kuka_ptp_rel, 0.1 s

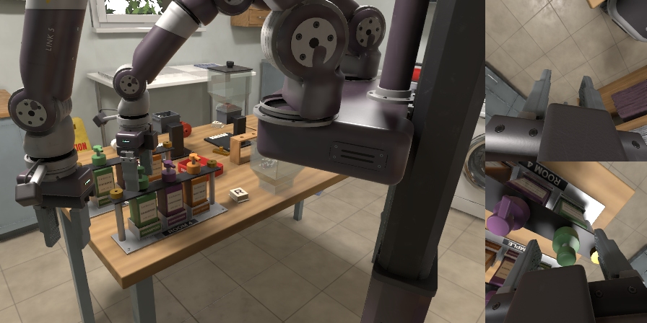R joints -42 60 21 57 0 42 -159, 436 154 153, 0 0 -100, -36 93 0, 75. L joints 35 33 39 90 1 18 -101, 364 399 164, 1 0 -100, -91 -41 -1, 41. Torso joints 883. Base. Camera -103 690 521, 41 -82 -40, -88 -46 3

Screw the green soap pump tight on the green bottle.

R: PTP_REL {A1 -0.02, A2 0.25, A3 -0.10, A4 -0.18, A5 -0.06, A6 0.17, A7 -0.70}
R: GRIP(70.6)
